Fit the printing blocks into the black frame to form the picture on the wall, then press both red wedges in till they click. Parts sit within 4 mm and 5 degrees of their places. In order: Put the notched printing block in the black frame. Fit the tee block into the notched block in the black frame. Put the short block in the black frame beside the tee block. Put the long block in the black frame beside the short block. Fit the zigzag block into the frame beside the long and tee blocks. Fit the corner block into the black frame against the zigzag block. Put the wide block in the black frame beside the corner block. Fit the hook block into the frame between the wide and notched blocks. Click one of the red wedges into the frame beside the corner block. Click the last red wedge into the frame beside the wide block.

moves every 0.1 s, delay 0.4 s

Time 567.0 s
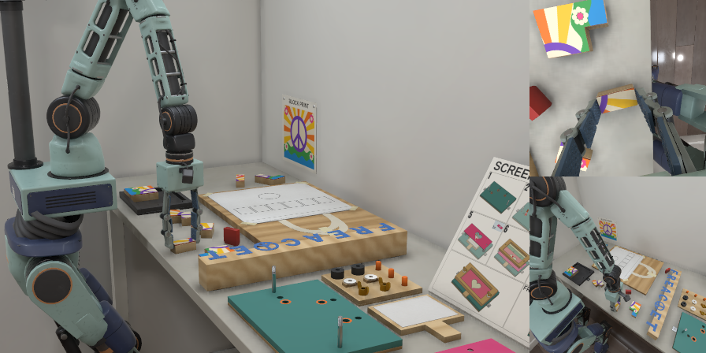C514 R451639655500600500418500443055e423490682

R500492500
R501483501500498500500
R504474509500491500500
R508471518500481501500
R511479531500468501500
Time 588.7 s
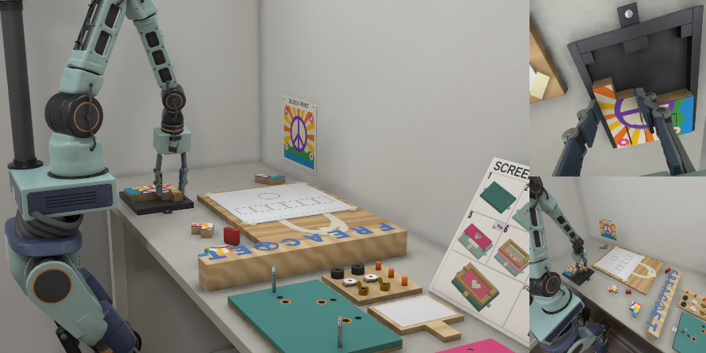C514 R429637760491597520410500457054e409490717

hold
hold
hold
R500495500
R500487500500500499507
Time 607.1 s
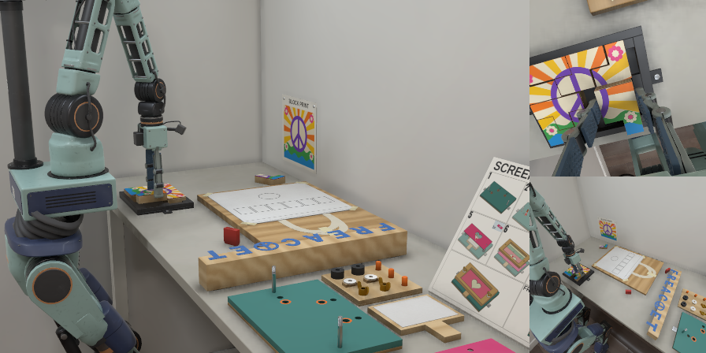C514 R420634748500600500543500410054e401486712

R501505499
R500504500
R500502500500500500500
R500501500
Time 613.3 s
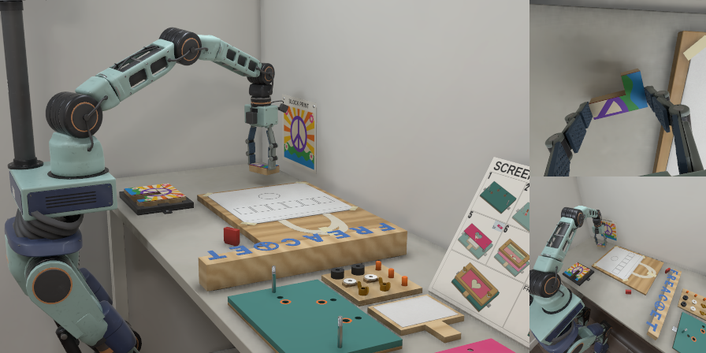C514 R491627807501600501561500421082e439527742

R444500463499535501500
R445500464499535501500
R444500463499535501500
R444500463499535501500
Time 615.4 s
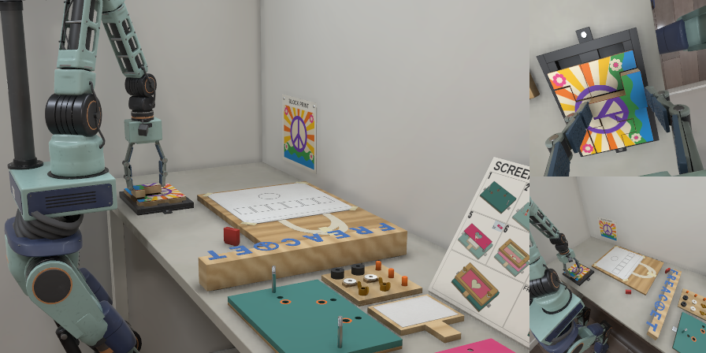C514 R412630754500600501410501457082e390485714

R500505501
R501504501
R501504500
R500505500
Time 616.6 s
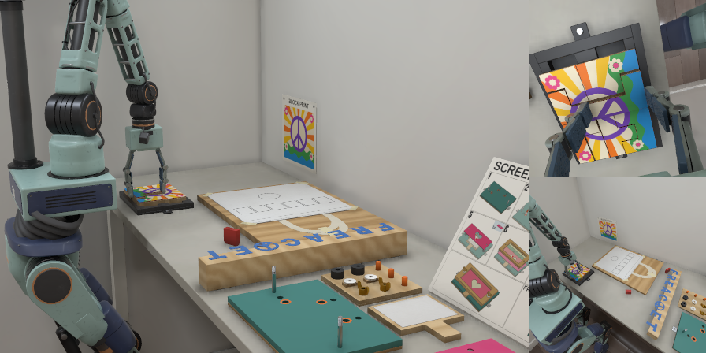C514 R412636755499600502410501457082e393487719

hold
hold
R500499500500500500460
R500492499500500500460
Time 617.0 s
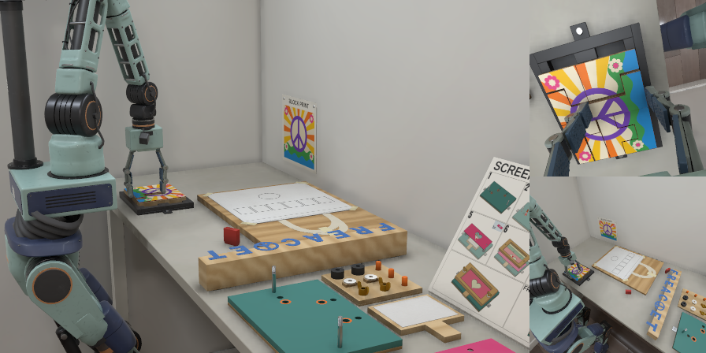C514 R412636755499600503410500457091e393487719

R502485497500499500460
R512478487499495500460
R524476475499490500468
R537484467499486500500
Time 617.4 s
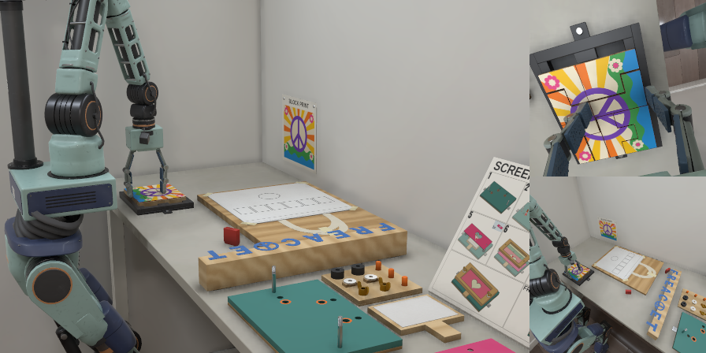C514 R412635754499600503410500457073e393487718

R545494462499482499500
R546499458499481499500
R542500454499482499500
R536500453499483499500
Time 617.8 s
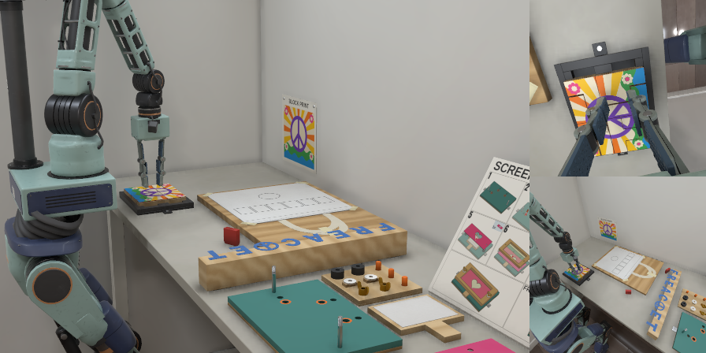C514 R422626745499600502417500445028e392483706

R529501457499485499500
R519501468499489499500
R511501480498493499500
R505501491
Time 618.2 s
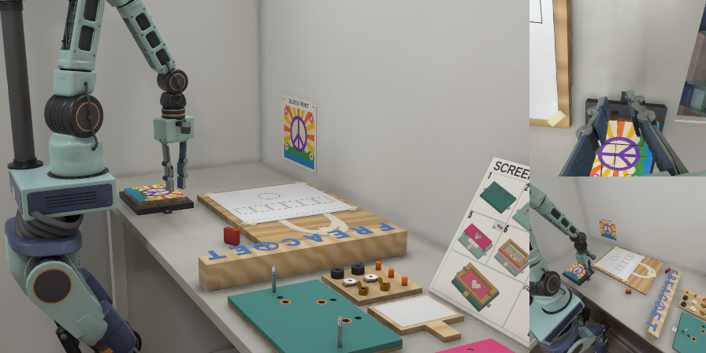C514 R439625728499600502432501426028e396483702

R502501498
hold
R500500500500500500500
hold
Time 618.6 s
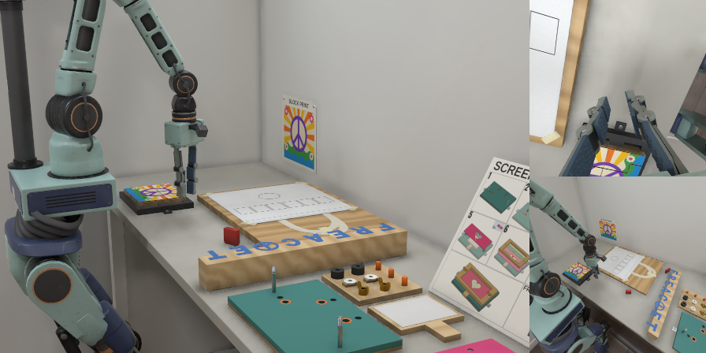C514 R447625716500600500444500417028e400483699

hold
hold
B500498500
B501493500
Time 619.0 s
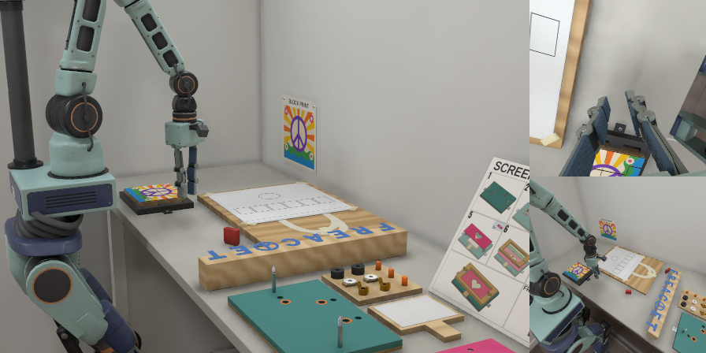C514 R447625716500600500444500417028e400483699

B502488500
B502483500
B503479500
B503475500
B504472500
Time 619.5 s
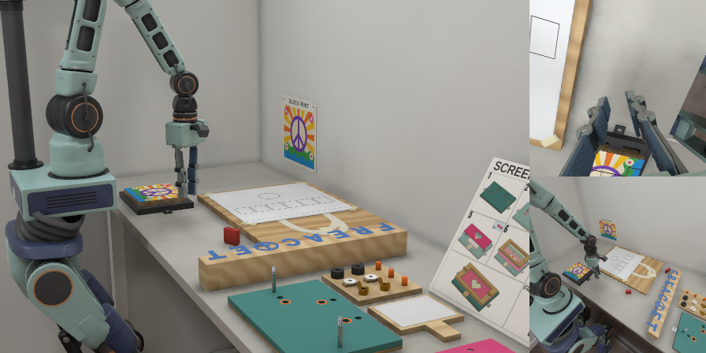C514 R448625714500600500444500417028e401483697

B504469500
B504467499
B504465499
B505464500
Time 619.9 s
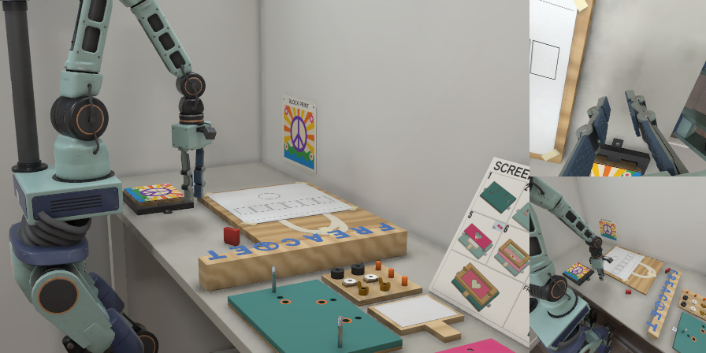C514 R453625706500600500444500417028e405483691

B505464500
B505464500
B505464500
B504466500
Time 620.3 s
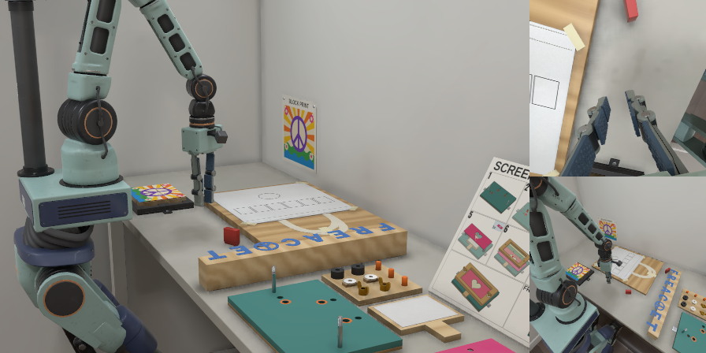C514 R463625692500600500444500417028e416483675

B504468500
B504472500
B503475500
B503478499
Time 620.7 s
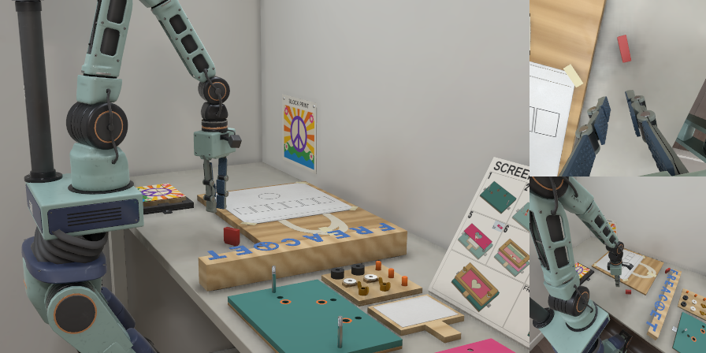C514 R470625680500600500444500417028e422483665

B502482499
B502486500
B501491500
hold
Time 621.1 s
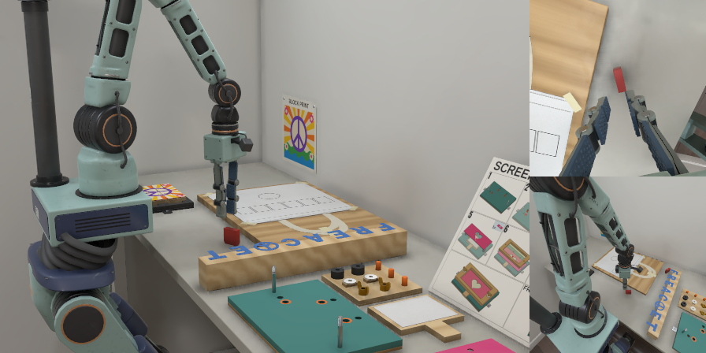C514 R478625669500600500444500417028e431483652

hold
hold
hold
hold
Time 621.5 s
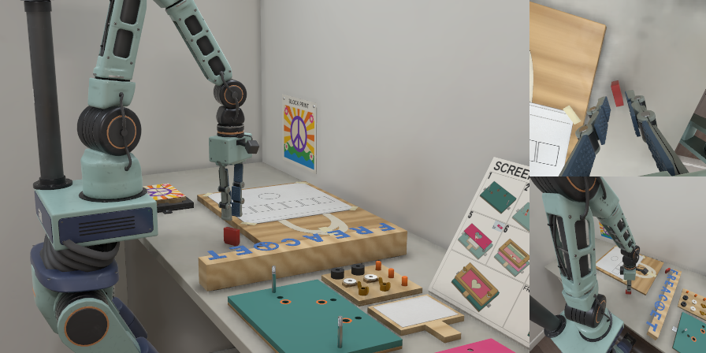C514 R480625665500600500444500417028e433483649

R499508501500501500500
R499515501500502500500
R500519501500502500500
R500519500
R499515500
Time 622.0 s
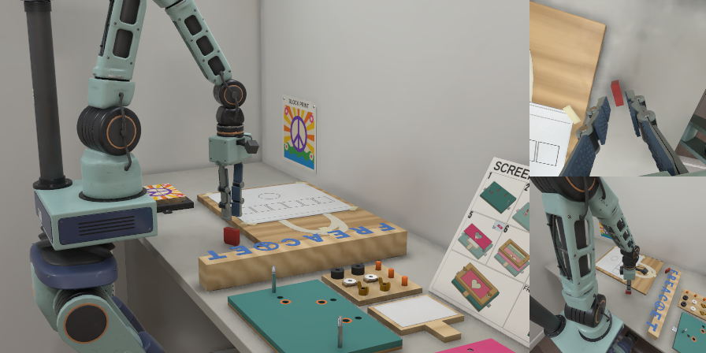C514 R480625665500600500444500417028e433483649

R499510500
R500505500
hold
R500500500
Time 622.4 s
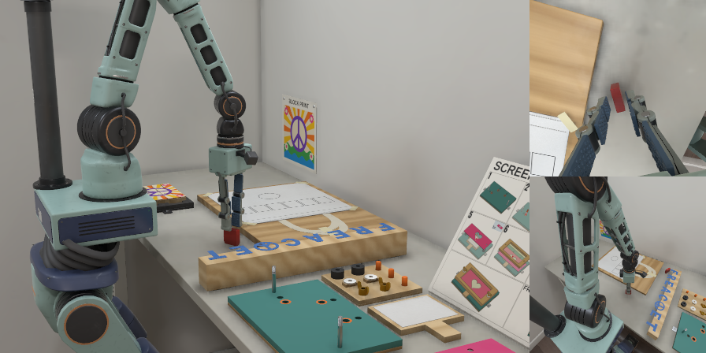C514 R480634665500600500442500419028e441486655

R500500500500500500472
hold
R500500500
hold
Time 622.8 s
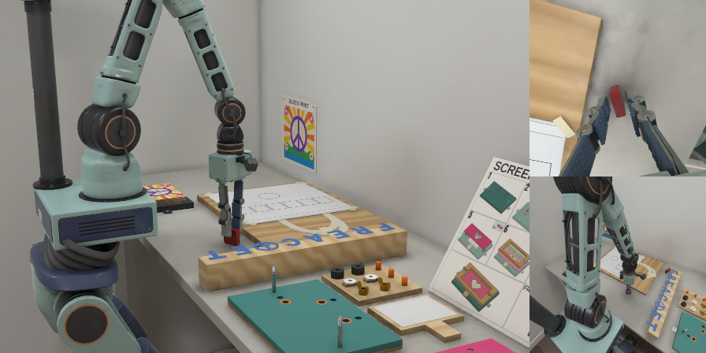C514 R480636666500600500442500419028e442487656

hold
hold
hold
hold
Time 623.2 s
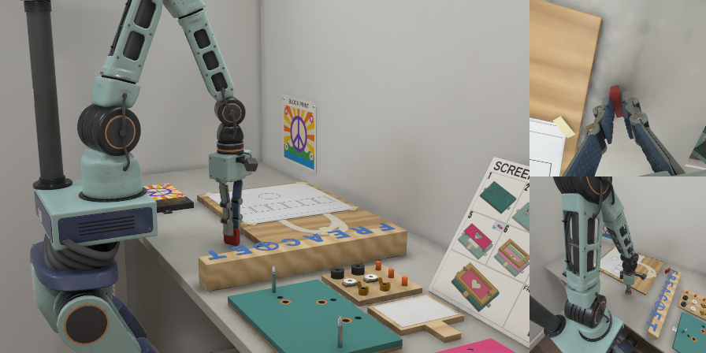C514 R480636666500600500442500419013e442487656

R500492500
R499483502500499500500
R494474511500496500500
R488471524500491500500
R479479539500485500500
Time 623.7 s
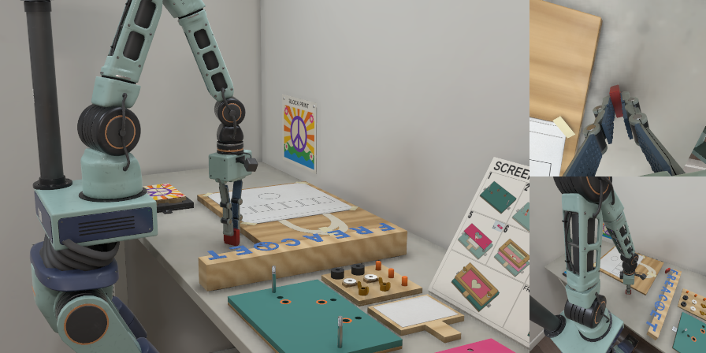C514 R480636666500600500442500419013e442487656

R472491550500481500500
R470498555500479500500
R469500556501479501500
R469501556501479501500
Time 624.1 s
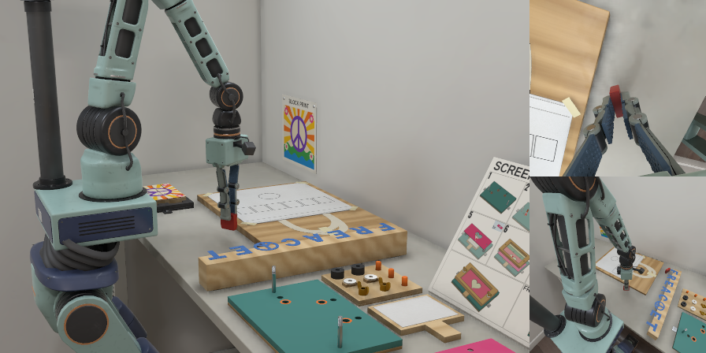C514 R477626671500600500448500415013e432483650

R468501557501478501500
R469501558501478501500
R469501557502478501500
R469501558501478501500
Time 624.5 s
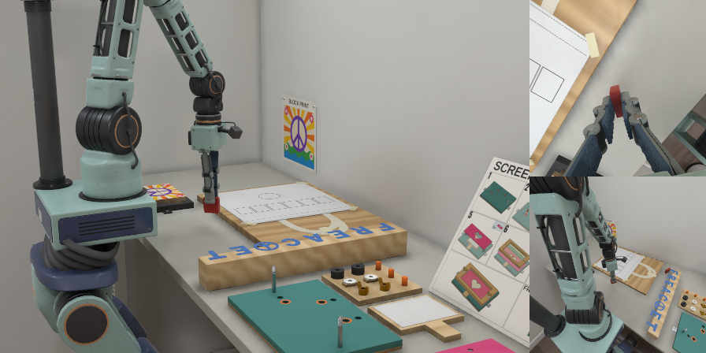C514 R464623694501600499475500403013e428483654

R469501557501478501500
R472502551501481501500
R476504543502484500500
R484507529502488500500
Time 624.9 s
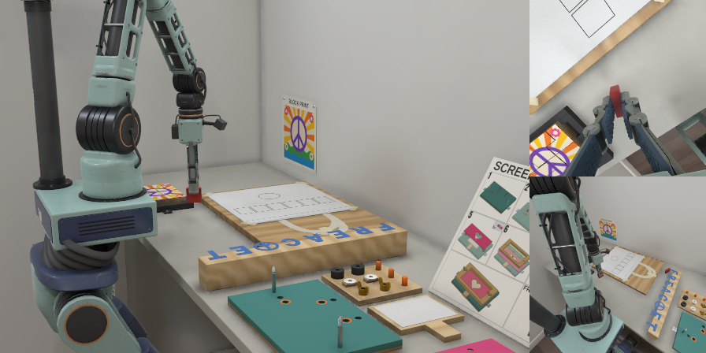C514 R450623718501600500508500400013e427487666

R492509514501493501500
R498507505
hold
hold
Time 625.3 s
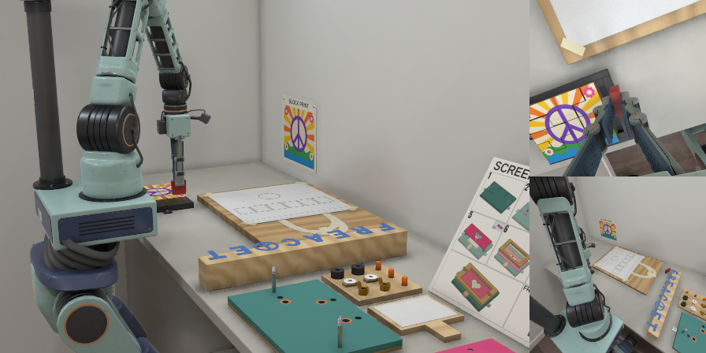C514 R436624742501600500539500408013e426493681

hold
hold
R500501501
R500503501
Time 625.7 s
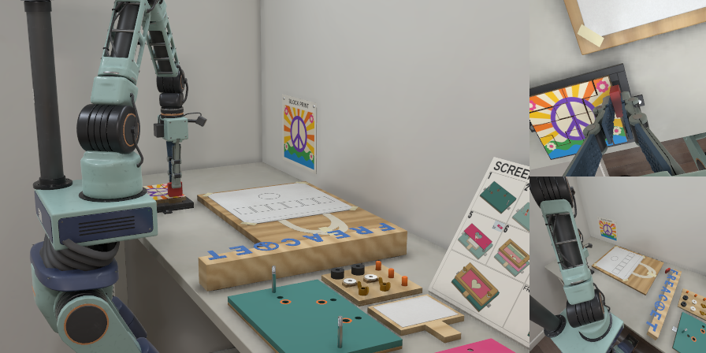C514 R434627744500600501543501410013e427494683

R500505500
R500506500
R500506500
R500505500
R500505499
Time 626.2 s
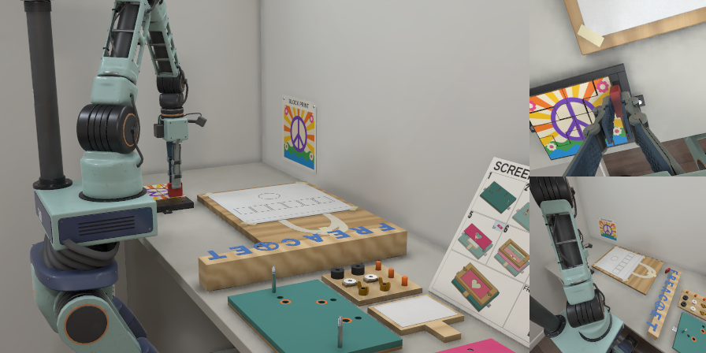C514 R434627745500600501543501410013e427495683

R500506500
R500506500
R500506500
R500506500
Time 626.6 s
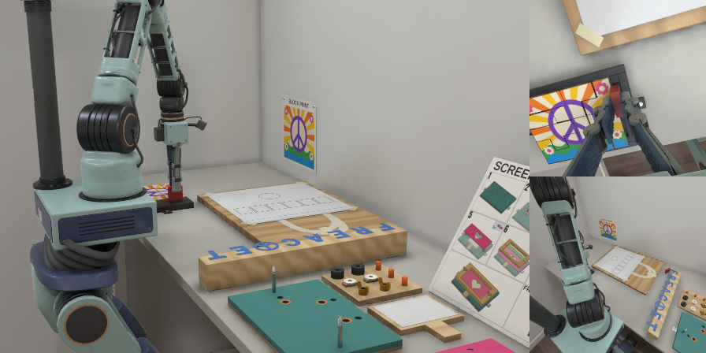C514 R435630745500600501543501410013e427496685

R500506500
R500504500
hold
R500501500
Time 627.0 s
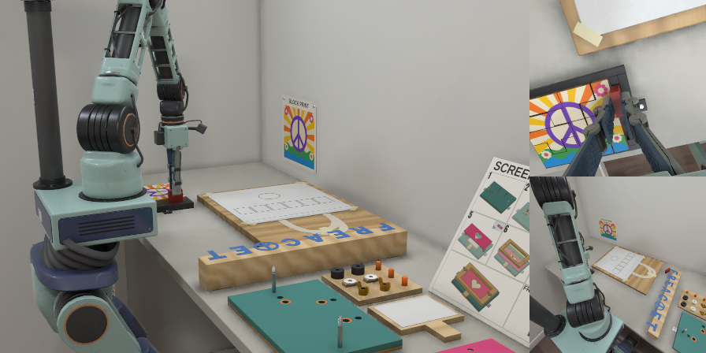C514 R434633745500600501543501410013e428497687

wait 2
R500504500
R500507500
R500508500
R500510500
hold
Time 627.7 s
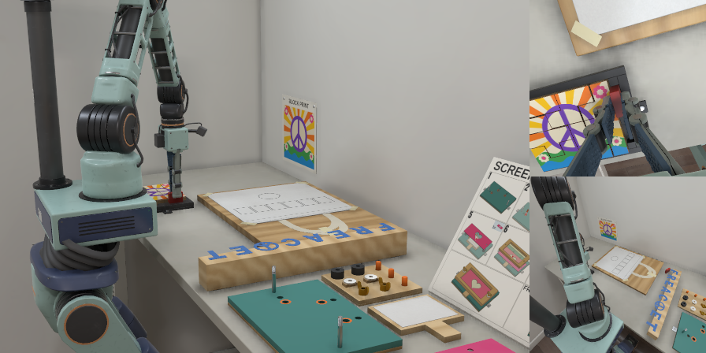C514 R435634745500600501543501410013e428498687

hold
R500506500
R500502500
R500500500
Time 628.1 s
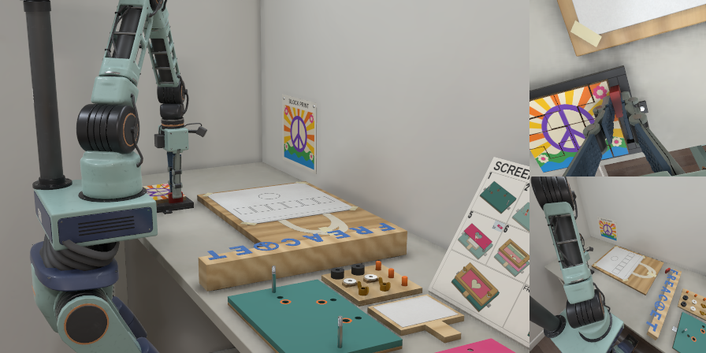C514 R435634745500600501543501410013e428498688

R500499500
hold
hold
R500499500499500500510
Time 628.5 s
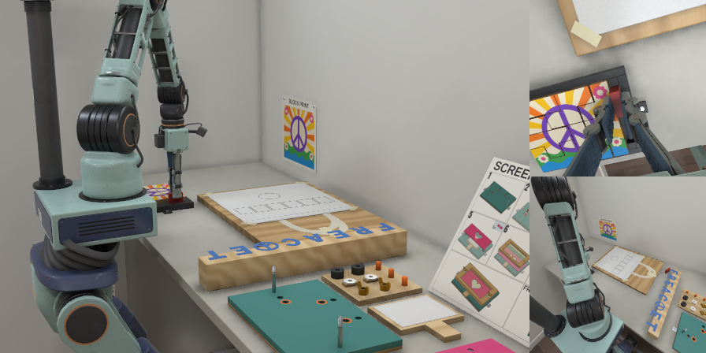C514 R435634745500600501543501410013e428498687

R500499500499500500508
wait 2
R500496500
R500489500
R506480496500498500533
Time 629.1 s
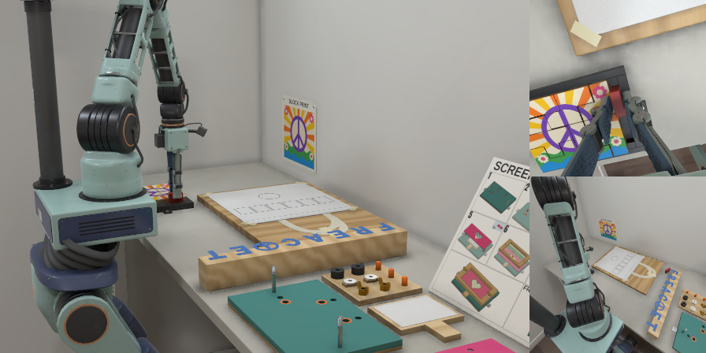C514 R435634745500600500543500410021e428498688

R518473489500495500500
R533476480500493500500
R545487473500490500500
R551496469500488500500
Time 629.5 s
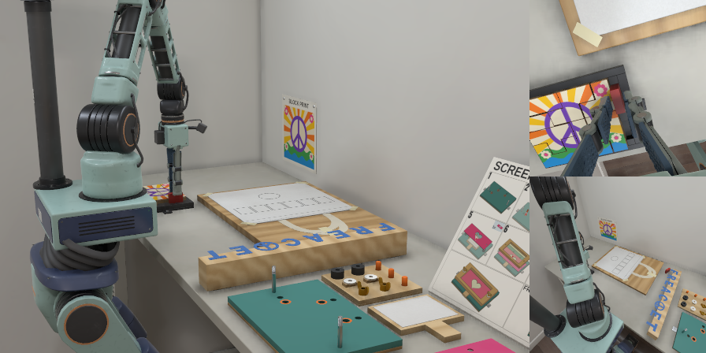C514 R436629744500600500544500410022e428495684

R554500467500487500500
R553501468499487500500
R553500468499487500500
R554500467499487500500
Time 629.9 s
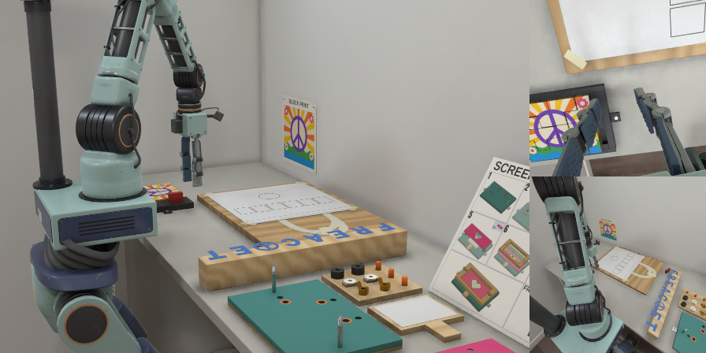C514 R451622735500600501555501416054e432491676

R553500467500487500500
R553500468500487499500
R553500468500487499500
R552501469500487499500
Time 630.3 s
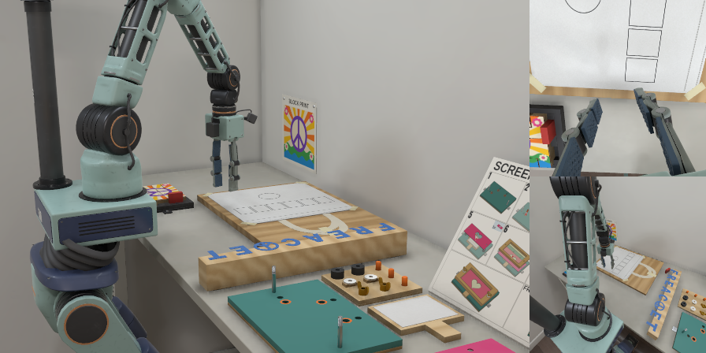C514 R475622721499600501570501428054e441491669

R553501468499487499500
R553500468499488499500
R554500467500488500500
R553500468500487500500
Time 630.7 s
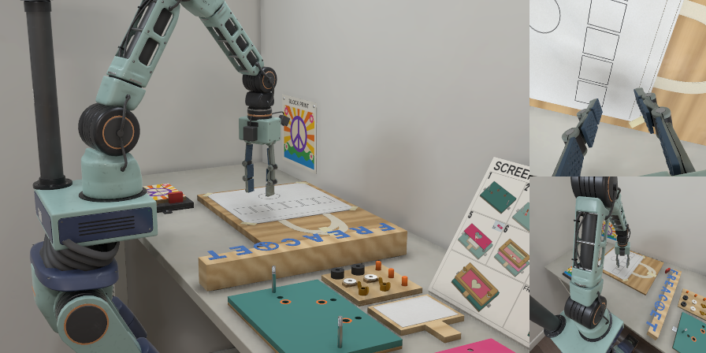C514 R502622705499600501584501446054e454493661

R554500467500487499500
R554500468500487499500
R553501468500487499500
R553501468500487499500
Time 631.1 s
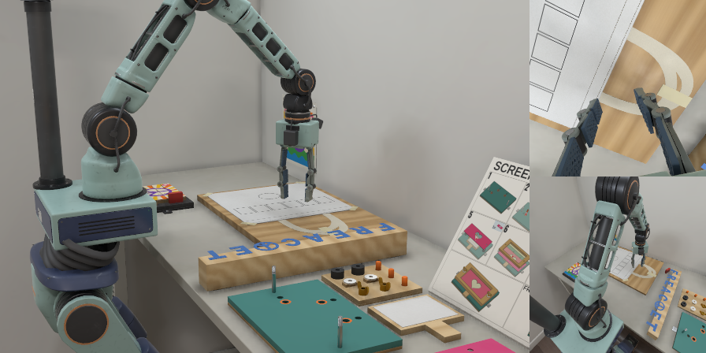C514 R523622693499600500592501460054e463497657

R554501468500488499500
R552503469500488499500
R545507472500489499500
R534510480500491499500
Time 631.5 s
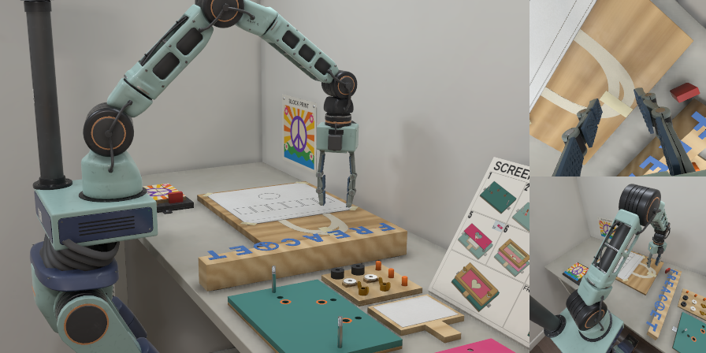C514 R549622677499600500598501482054e480509649

R519513490500494499500
R507511496
R502505499
hold
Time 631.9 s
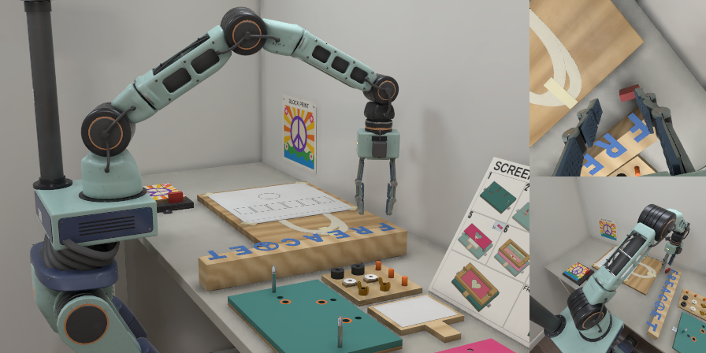C514 R568624666499600500600501497054e489520644

R500500501500500499500
hold
hold
R499505500
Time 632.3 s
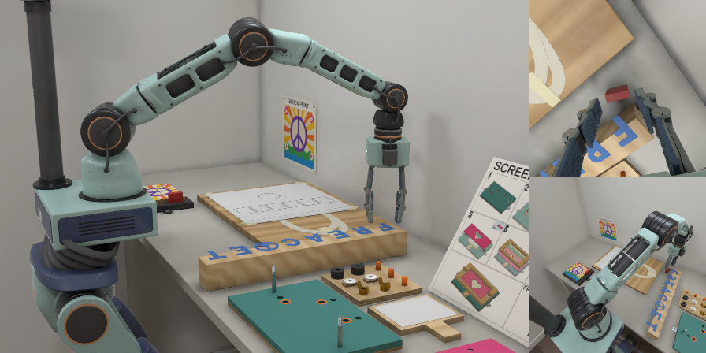C514 R571628664499600500600501501054e493525643

R499510500
R500513500
R500513500
R500511500
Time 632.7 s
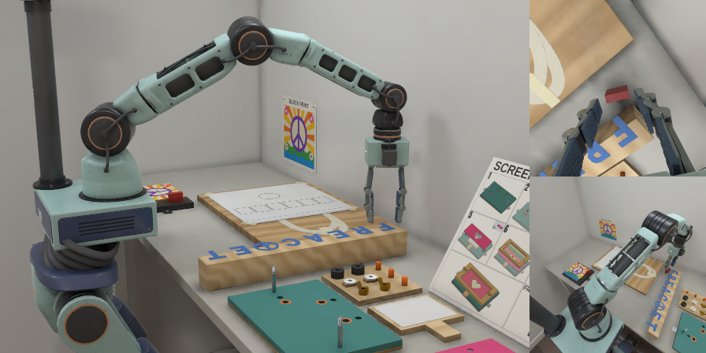C514 R571629664500600500600500501054e493525643

R500507500
R500503500
R500501500
hold
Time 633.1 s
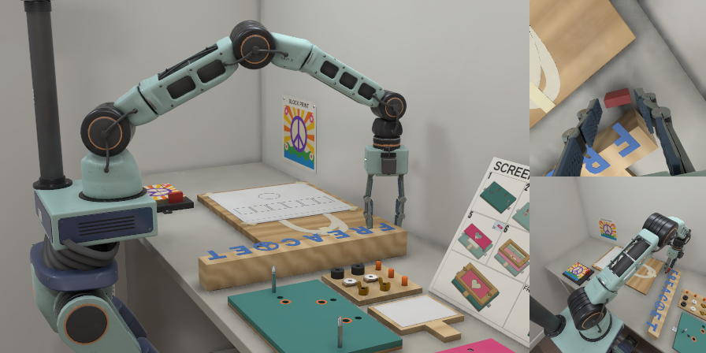C514 R571633664500600500600500501054e494527643

R500500500500501500460
R500500500500501500460
R500500500500500500460
R500500500500500500460
R500500500500500500490
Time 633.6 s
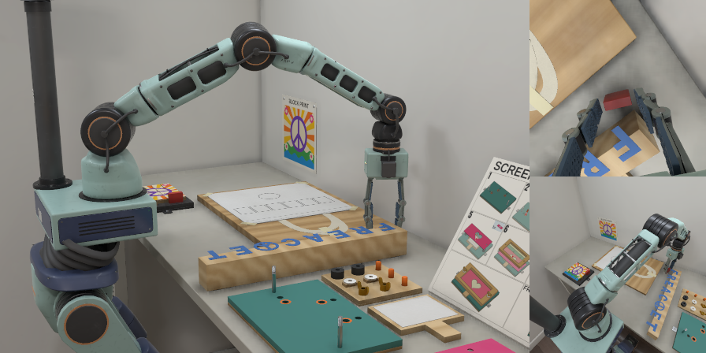C514 R571635664500600500600500501054e494528643

R500500500500500500490
R500500500500500500490
hold
hold
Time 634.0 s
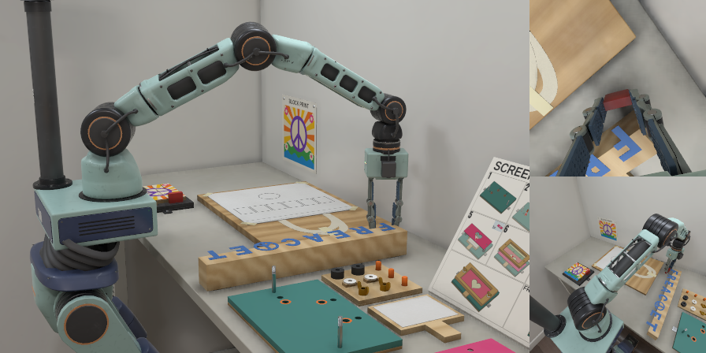C514 R571635664500600500600500500039e494528644

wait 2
R500492500
R498482502
R486472507500499500500
R471470514500497500500
R456478522500496500500
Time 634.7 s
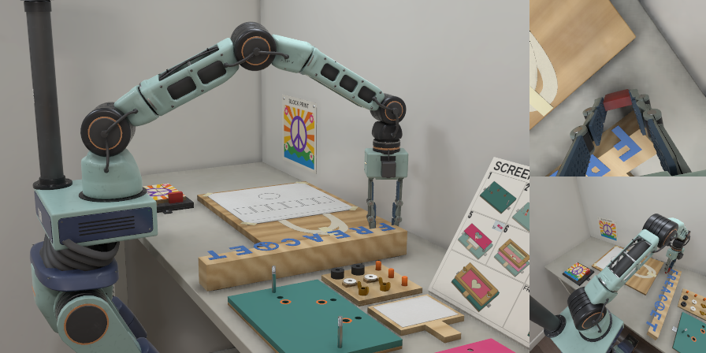C514 R571634664500600500600500500039e494527643

R446491527500495501500
R442499529500495501500
R440500529500495501500
R439499529500495501500
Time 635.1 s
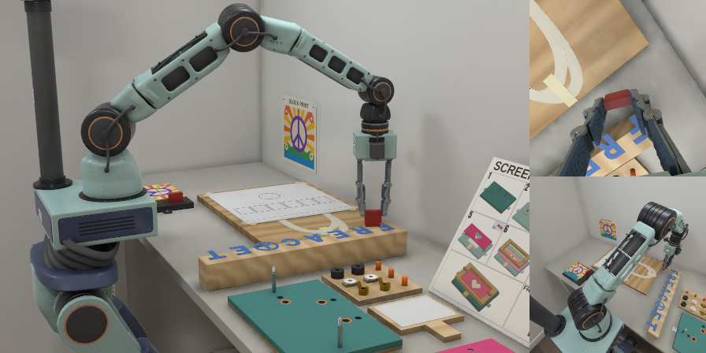C514 R559623670501600501600499504039e484513644

R440499529500495501500
R441500530500495502500
R442500529500495502500
R441500529500495501500
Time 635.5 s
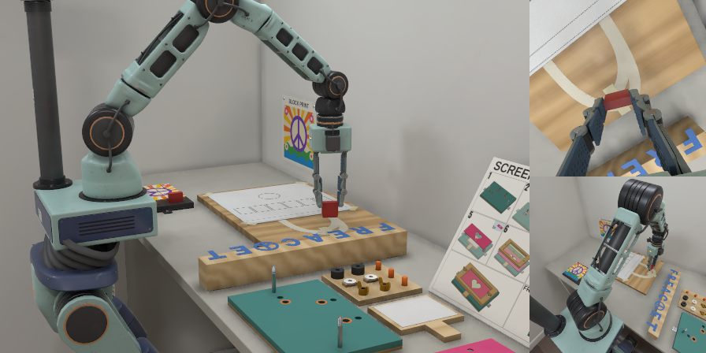C514 R533622682501600500599499511039e470500648

R440500530500495501500
R441500529500495501500
R441500529500495501500
R441500529500495501500
